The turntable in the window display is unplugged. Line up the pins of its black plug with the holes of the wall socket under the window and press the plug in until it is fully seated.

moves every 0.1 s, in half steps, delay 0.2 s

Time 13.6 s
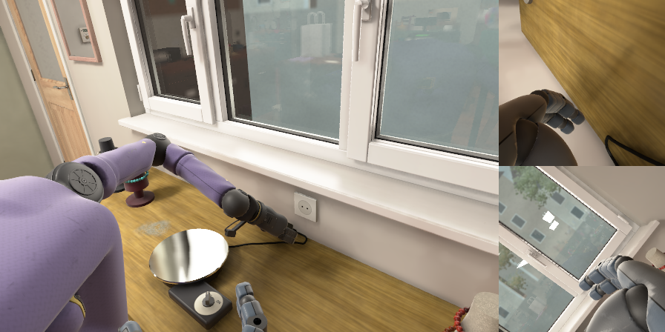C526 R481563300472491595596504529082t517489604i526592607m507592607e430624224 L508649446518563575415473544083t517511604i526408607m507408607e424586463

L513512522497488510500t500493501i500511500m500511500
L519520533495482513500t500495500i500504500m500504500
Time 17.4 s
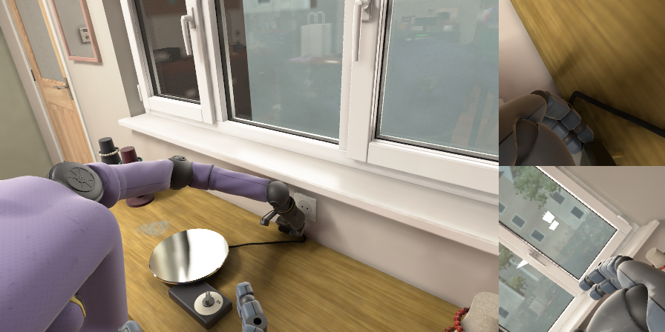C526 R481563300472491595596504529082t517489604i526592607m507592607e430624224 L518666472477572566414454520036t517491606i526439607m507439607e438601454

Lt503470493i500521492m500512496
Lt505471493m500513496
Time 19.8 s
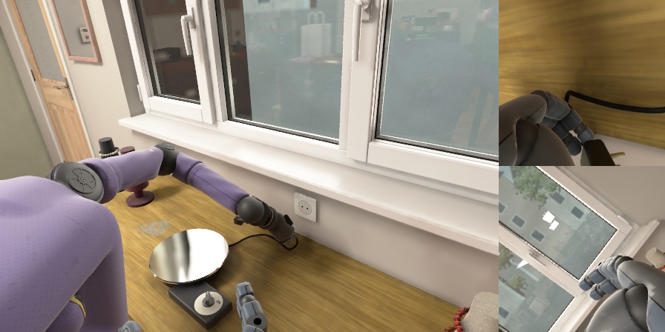C526 R481563300472491595596504529082t517489604i526592607m507592607e430624224 L515655458541529587454425547033t516489605i526440607m507440607e428592461

L497488495519532506500
L498488497520532503500
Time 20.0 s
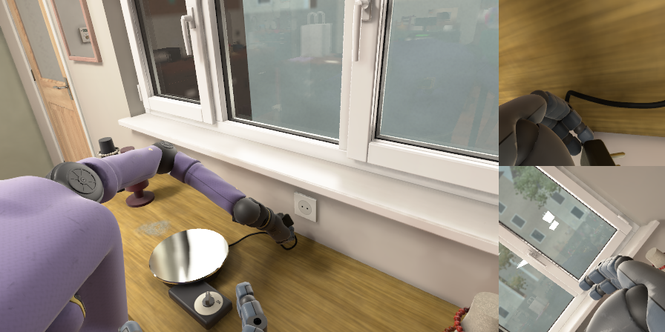C526 R481563300472490595596504529082t517489604i526592607m507592607e430624224 L515653458551523583461420546033t516489605i526440607m507440607e427591462

L497490495520532503500
L496490498519532506500
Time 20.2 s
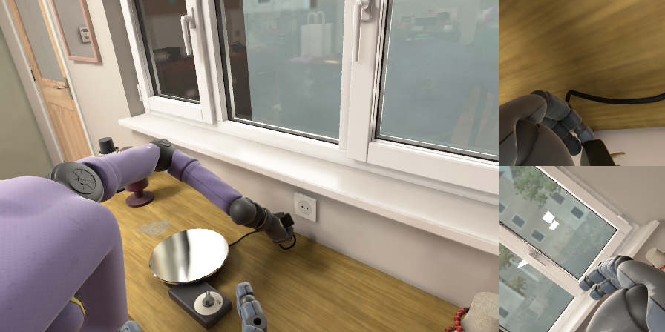C526 R481563300472491595596504529082t517489604i526592607m507592607e430624224 L515653457557520579466417545033t516489605i526440607m507440607e426590462

L497490500519532506500t507470493i500519492m500512496
L498488501521532505500
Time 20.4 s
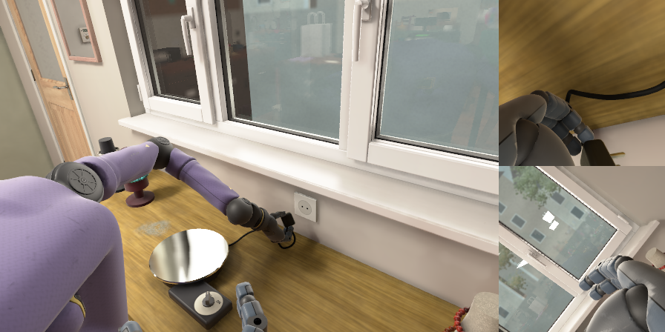C526 R481563300472491595596504529082t517489604i526592607m507592607e430624224 L515652457568514572474413542033t516489605i526440607m507440607e424587463

L498490501521532505500
L498490501520532503500
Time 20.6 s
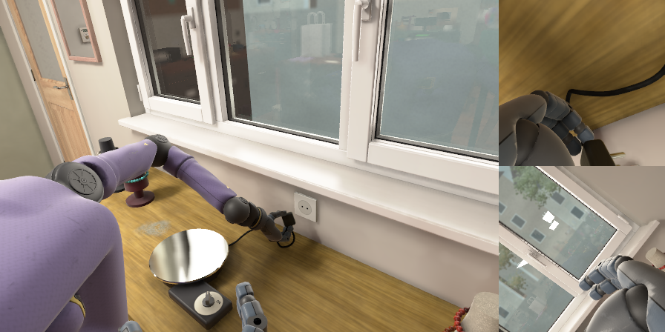C526 R481563300472491595596504529082t517489604i526592607m507592607e430624224 L515651457576511564481409538033t517489606i526440607m507440607e423586464

L498490501518532504500
L500490503519532506500
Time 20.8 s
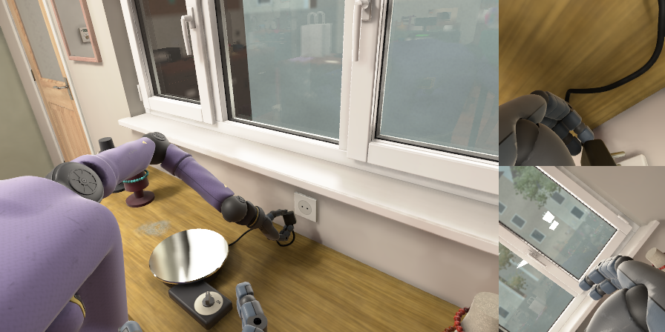C526 R481563300472491595596504529082t517489604i526592607m507592607e430624224 L516650456583507555487406533034t518490606i526440607m507440607e421584464

L501490504521532505500
L501490502521532505500
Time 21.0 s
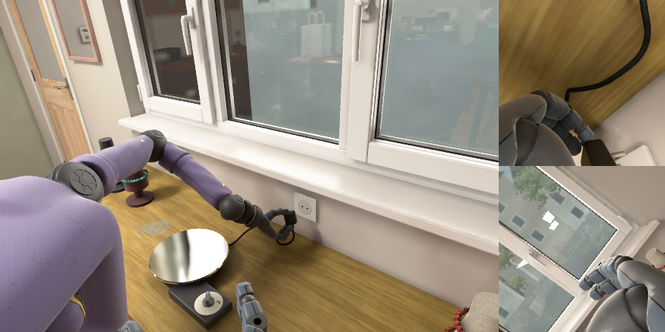C526 R481563300472491595596504529082t517489604i526592607m507592607e430624224 L516649456589506545492404527034t518490606i526440607m507440607e420582465

L501488502518530504500
L502490503518528504500
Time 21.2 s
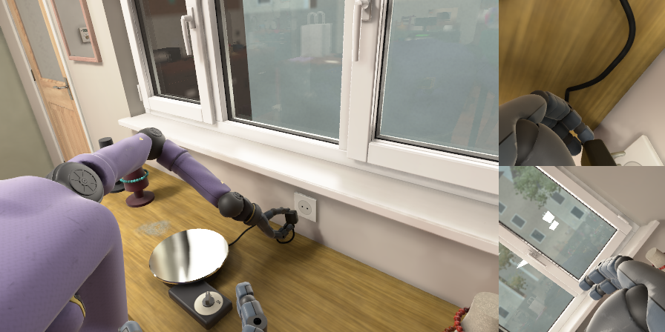C526 R481563300472491595596504529082t517489604i526592607m507592607e430624224 L517649457594504534497402520034t518490606i526440607m507440607e419581465

L501492504517526503500
L500492503512520503500
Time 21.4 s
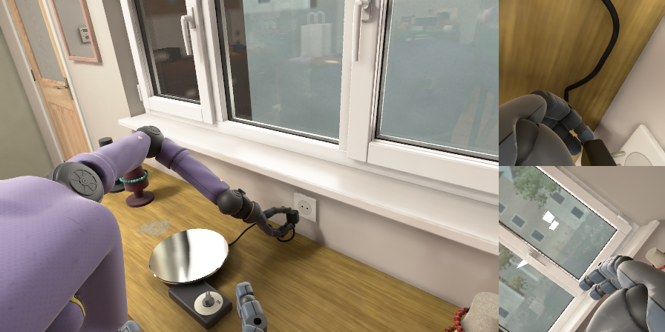C526 R481563300472491595596504529082t517489604i526592607m507592607e430624224 L517648457596504526500401515034t518490606i526440607m507440607e419580465

L500494500507512503500
L499494498
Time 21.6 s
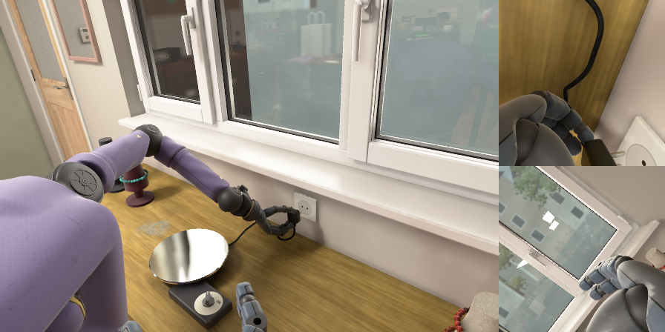C526 R481563300472491595596504529082t517489604i526592607m507592607e430624224 L518647457599504515503400508034t518490606i526440607m507440607e418579465

hold
hold
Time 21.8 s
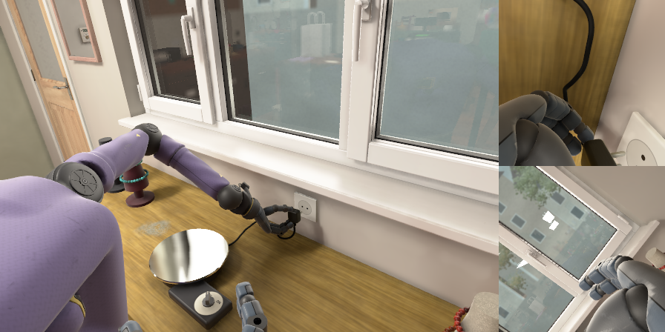C526 R481563300472491595596504529082t517489604i526592607m507592607e430624224 L518647457599505512504400506034t518490606i526440607m507440607e418579466

hold
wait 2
L496498498
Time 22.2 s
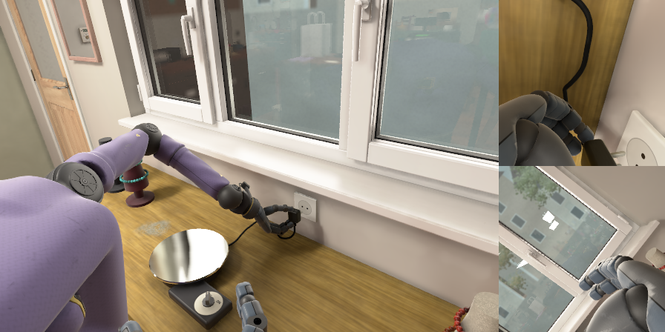C526 R481563300472491595596504529082t517489604i526592607m507592607e430624224 L518647457599505512504400506034t518490606i526440607m507440607e418579466

hold
hold
hold
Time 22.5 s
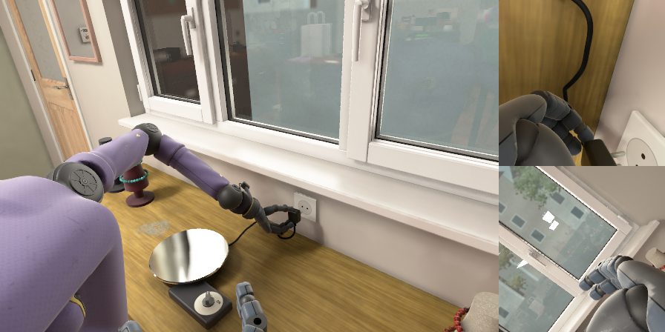C526 R481563300472491595596504529082t517489604i526592607m507592607e430624224 L518647457599505512504400506034t518490606i526440607m507440607e418579466

L498496501503502500500
L501496502506504501500
L503496505507504500500
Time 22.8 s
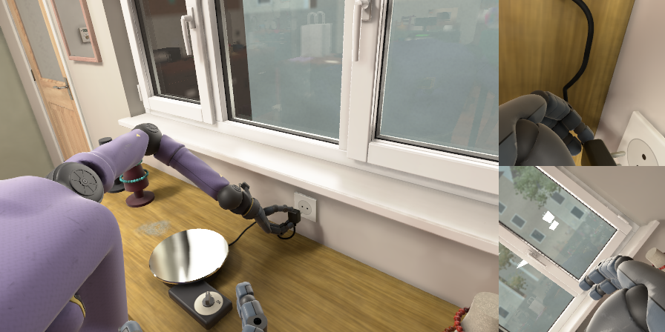C526 R481563300472491595596504529082t517489604i526592607m507592607e430624224 L518647457599505512504400505034t518490606i526440607m507440607e418579466

L503496505507502500500
L503494505507502500500
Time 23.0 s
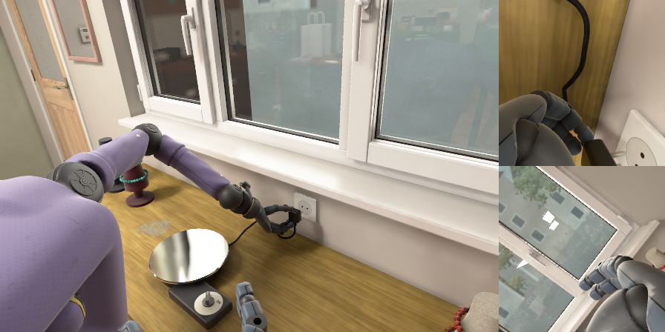C526 R481563300472491595596504529082t517489604i526592607m507592607e430624224 L519647458599504510504400503034t518490606i526440607m507440607e418579465

L503494505506502501500
L503494505506502501500
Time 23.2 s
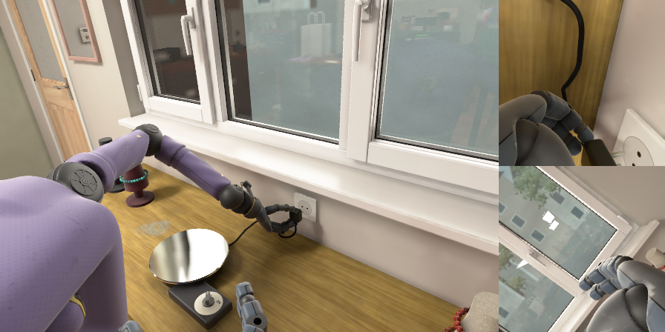C526 R481563300472491595596504529082t517489604i526592607m507592607e430624224 L519647458599504510504400500034t518490606i526440607m507440607e418580465

L503496505
L505496507503502500500t504470493i500519493
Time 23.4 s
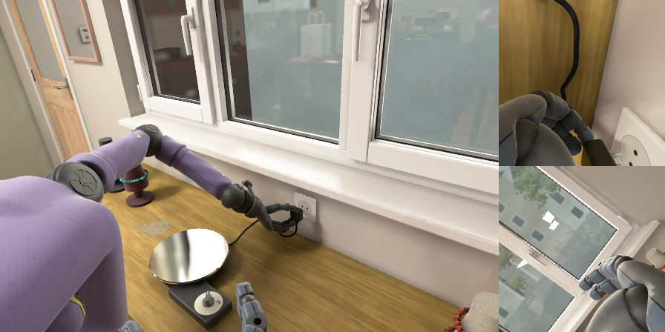C526 R481563300472491595596504529082t517489604i526592607m507592607e430624224 L520647459599505509505400498034t518490606i526440607m507440607e419580465

L505496507
L503496505
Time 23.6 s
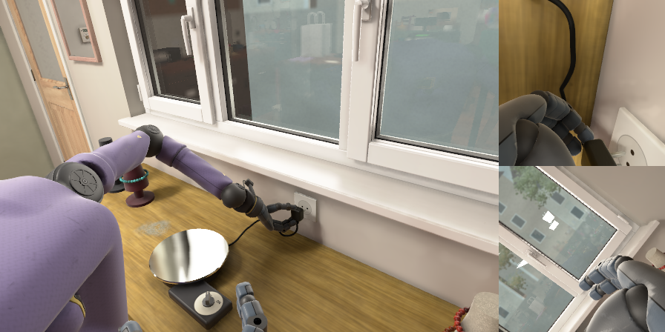C526 R481563300472491595596504529082t517489604i526592607m507592607e430624224 L521647460600505508505400498033t517490606i526440607m507440607e419580465

L503496505
L506496505
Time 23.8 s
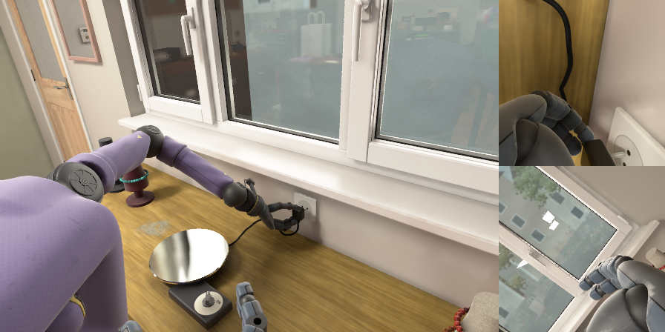C526 R481563300472491595596504529082t517489604i526592607m507592607e430624224 L521647460600505508505400497033t516489606i526440607m507440607e419581465

L506496505
L505496507
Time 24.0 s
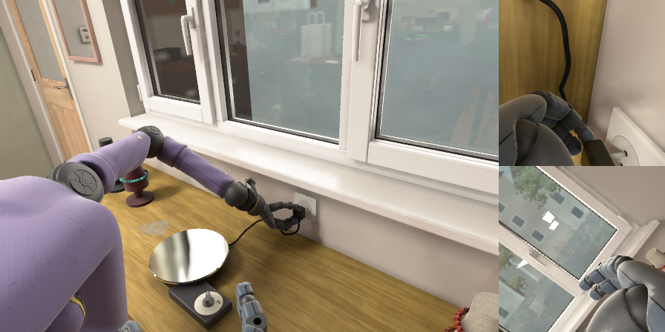C526 R481563300472491595596504529082t517489604i526592607m507592607e430624224 L522647461600505508505400497033t516489606i526440607m507440607e420581465

L505496507
L503496505
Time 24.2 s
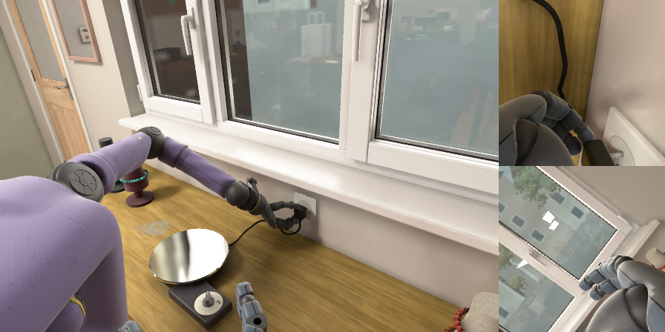C526 R481563300472491595596504529082t517489604i526592607m507592607e430624224 L523647462600505508505400498033t516489606i526440607m507440607e420581465

hold
hold
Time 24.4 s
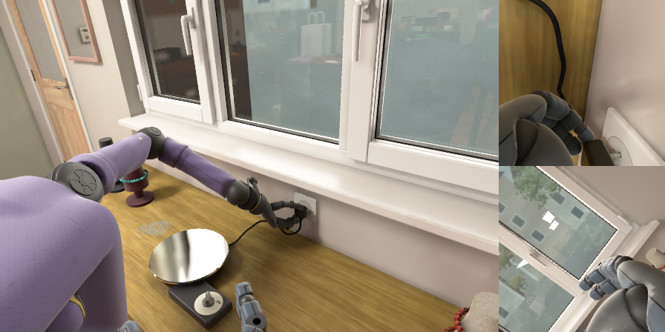C526 R481563300472491595596504529082t517489604i526592607m507592607e430624224 L523647462600505508505400498033t516489606i526440607m507440607e420582465

L503496505t507470493
L506496508
L507494510
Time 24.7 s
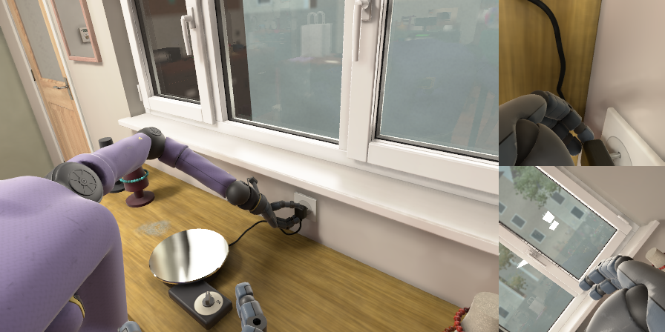C526 R481563300472491595596504529082t517489604i526592607m507592607e430624224 L523647462600505508505400498033t516489606i526440607m507440607e420582465

L507494510
L507496510
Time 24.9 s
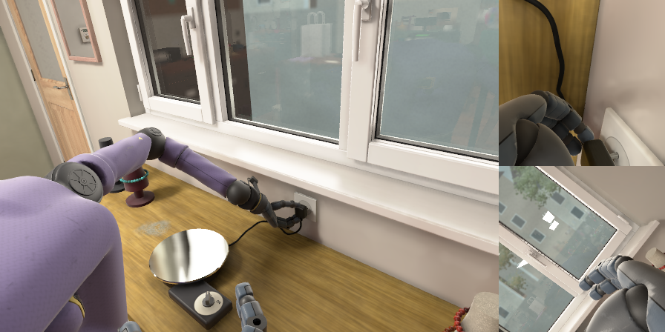C526 R481563300472490595596504529082t517489604i526592607m507592607e430624224 L524647463600505508505400498033t516489606i526440607m507440607e420582465

L508496511
L511496512
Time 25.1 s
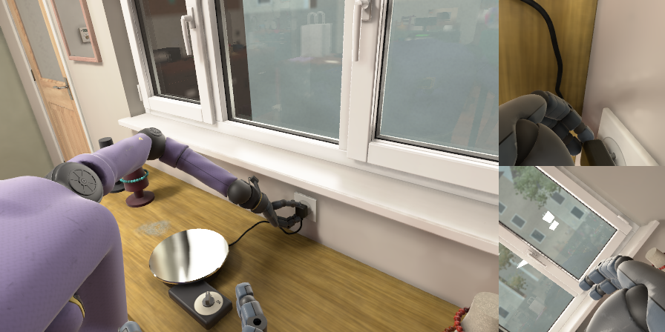C526 R481563300472490595596504529082t517489604i526592607m507592607e430624224 L524647464600505508505400498033t516489606i526440607m507440607e421582465

L512496513
L513494515t503470493i500520492
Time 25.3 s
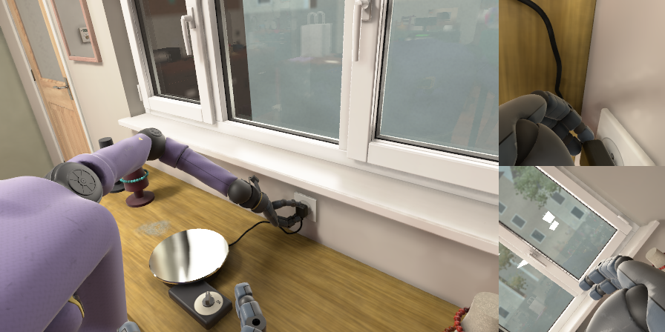C526 R481563300472490595596504529082t517489604i526592607m507592607e430624224 L525647464600505508505400498033t516489606i526440607m507440607e421583465

L516494518
L516496518
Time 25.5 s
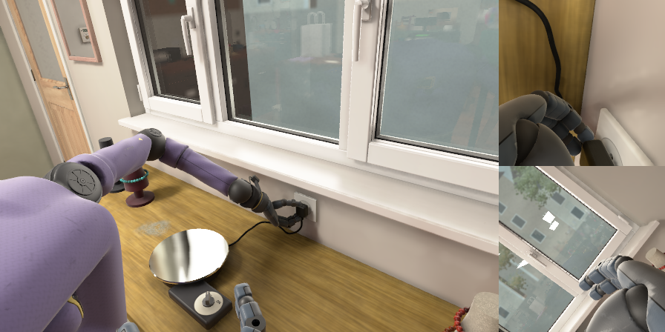C526 R481563300472490595596504529082t517489604i526592607m507592607e430624224 L525647464600505507505400498033t516489605i526440607m507440607e421583465

L516494518
L517494520
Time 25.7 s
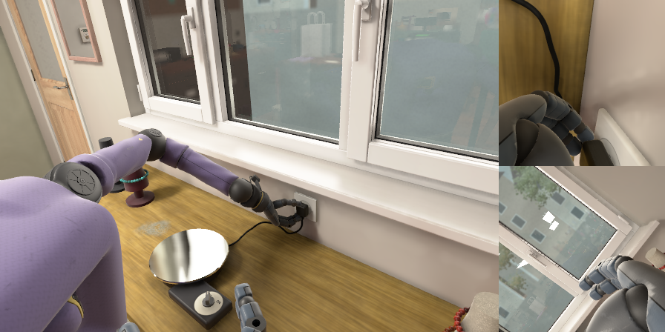C526 R481563300472490595596504529082t517489604i526592607m507592607e430624224 L525647465600505507505400499033t515490605i526441606m507441606e421583464

L521494522
hold
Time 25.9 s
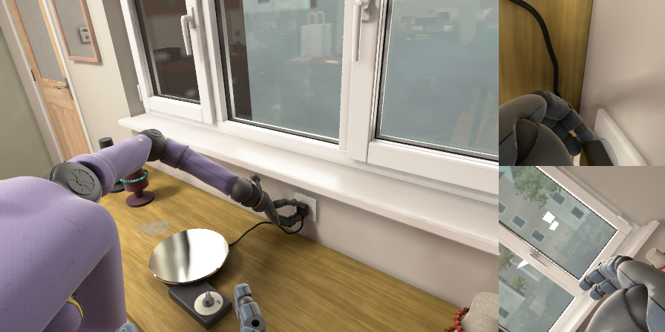C526 R481563299472490595596504529082t517489604i526592607m507592607e430624224 L525647465600505507505400499033t515490605i526441606m507441606e421583464

L500500503500500500500
hold
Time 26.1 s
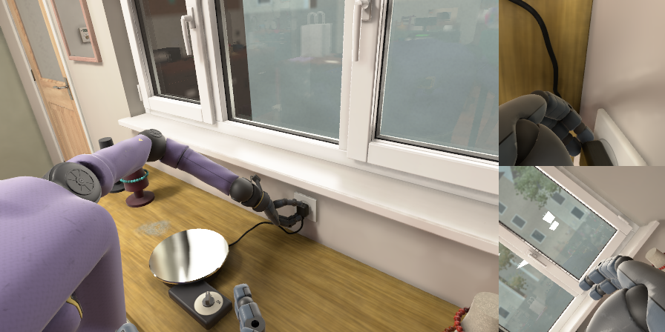C526 R480563299472490595596504529082t517489604i526592607m507592607e430624224 L526647465600505507505400499033t514490605i526441606m507442606e421584464

hold
hold
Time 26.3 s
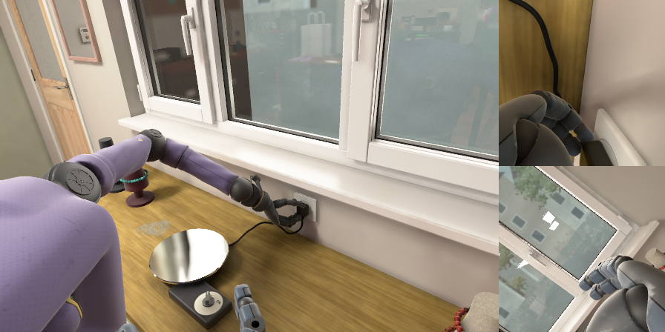C526 R481563300472490595596504529082t517489604i526592607m507592607e430624224 L525647465600505506505400500033t515491605i526442606m507442606e421583465

hold
L502500503
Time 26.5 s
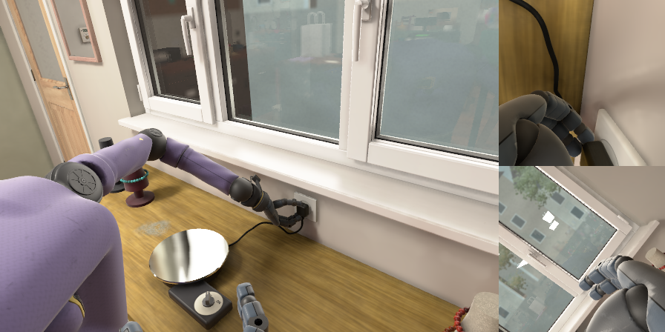C526 R481563300472490595596504529082t517489604i526592607m507592607e430624224 L525647465600505506505400500033t515491605i526442606m507442606e421583465

L501500502
L499500498
L498500497
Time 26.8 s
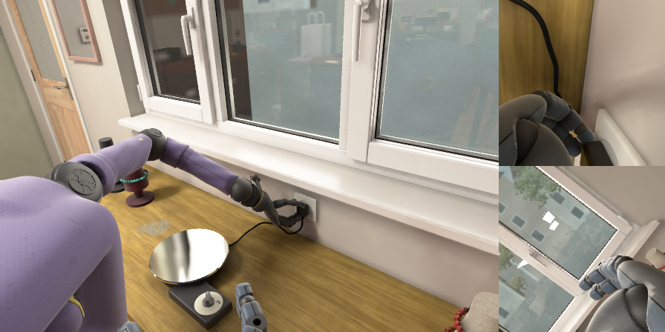C526 R481563300472490595596504529082t517489604i526592607m507592607e430624224 L525647465600505506505400500033t515491605i526442606m507442606e421583465

L495500496
hold
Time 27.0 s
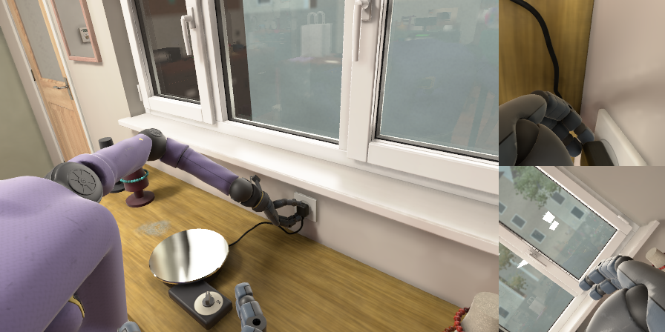C526 R481563300472490595596504529082t517489604i526592607m507592607e430624224 L525647465600505507505400500033t515491605i526442606m507442606e421583465

L495500496
hold
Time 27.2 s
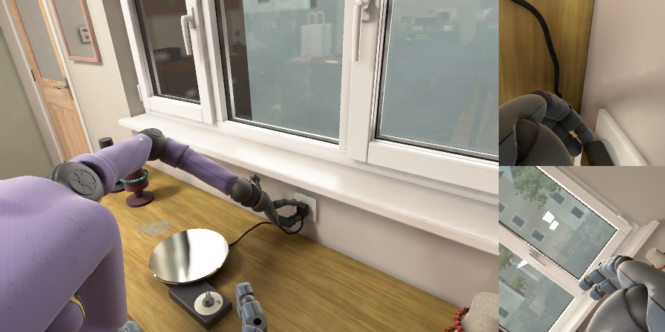C526 R481563300472490595596504529082t517489604i526592607m507592607e430624224 L525647465600505507505400500033t515491605i526442606m507442606e421582465

hold
L496496498500500500500
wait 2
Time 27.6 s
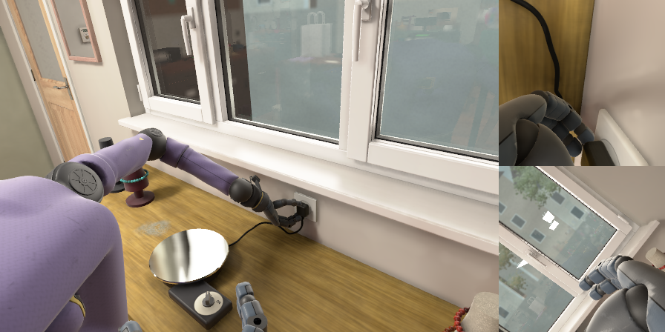C526 R481563300472491595596504529082t517489604i526592607m507592607e430624224 L525647465600505507505400500033t515491605i526442606m507442606e421582465

hold
hold
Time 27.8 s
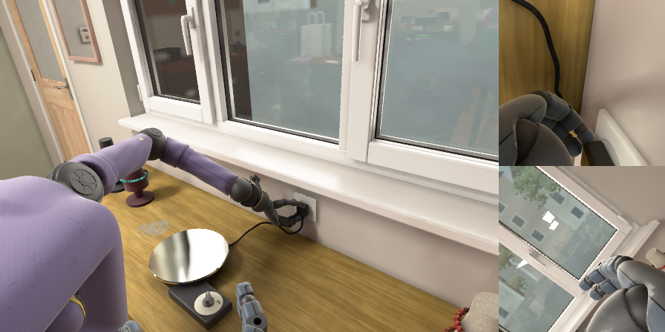C526 R481563300472491595596504529082t517489604i526592607m507592607e430624224 L525647465600505507505400500033t515491605i526442606m507442606e421582465

hold
Lt502469493
hold
L496496498500500500500t502475496i500515494m500508497
Lt501490499i500506498m500503499
Lt500501500i500499500m500499500
Lt500503500i500497500m500497500
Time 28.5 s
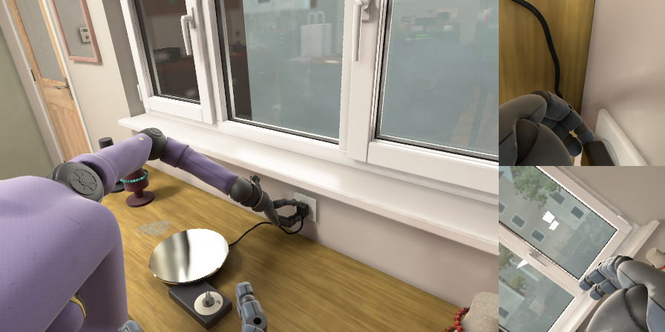C526 R481563300472491595596504529082t517489604i526592607m507592607e430624224 L525647465600505507505400501034t515491605i526442606m507442606e420582465

Lt500504500i500495500m500495500
Lt501511500i500482500m500484500
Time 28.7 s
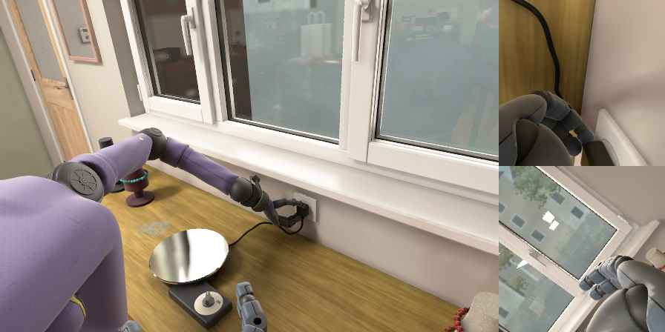C526 R481563300472491595596504529082t517489604i526592607m507592607e430624224 L525647465600505507505400501036t515492605i526441606m507441606e420582465

Lt501507500i500484500
Lt501501500i500490500
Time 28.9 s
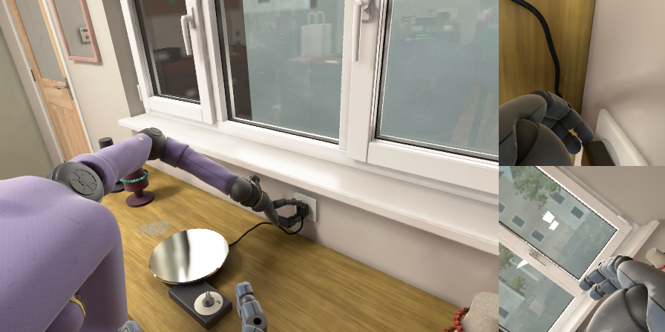C526 R481563300472491595596504529082t517489604i526592607m507592607e430624224 L525647465600505507505400500043t515495605i526437607m507437607e420582465

Lt501496500
L495498496
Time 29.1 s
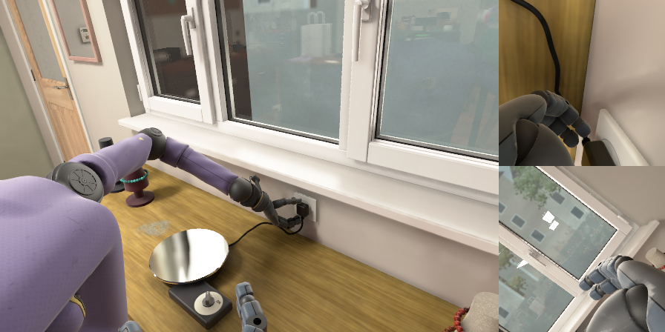C526 R481563300472491595596504529082t517489604i526592607m507592607e430624224 L525647465600505507505400500060t516501605i526425607m507425607e420582465

L490498493503500500500
L479496488
